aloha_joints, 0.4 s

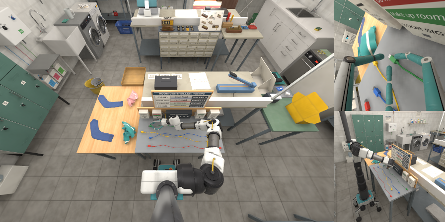R joints 67 27 -121 86 8 12 -129, 510 157 892, 6 84 -55, -4 -54 -84, 31, tips 0 -22 199, 19 11 199, -19 11 199. Torso joints 511. Base. Head 0 60. Camera 43 -6 2019, 49 0 -87, 0 -100 0
[1.173, 0.473, -2.106, 1.503, 0.143, 0.208, -2.255, 0.17, 0.000, -0.022, 0.199, 0.019, 0.011, 0.199, -0.019, 0.011, 0.199, 0.511, 0.000, 0.000, 0.000, -0.002, 1.051]

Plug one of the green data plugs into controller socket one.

[1.153, 0.464, -2.094, 1.494, 0.141, 0.193, -2.260, 0.18, 0.000, -0.022, 0.199, 0.019, 0.011, 0.199, -0.019, 0.011, 0.199, 0.511, 0.000, 0.000, 0.000, -0.002, 1.052]
